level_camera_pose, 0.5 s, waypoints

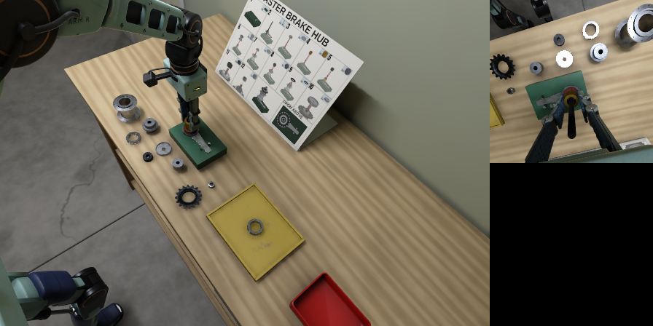R -99 641 549, -1 100 0, -62 0 79, 30. Base. Camera 1573, 7 84 54, 100 -8 0
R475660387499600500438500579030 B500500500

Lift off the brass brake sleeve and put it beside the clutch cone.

R475655387500600500438500579000
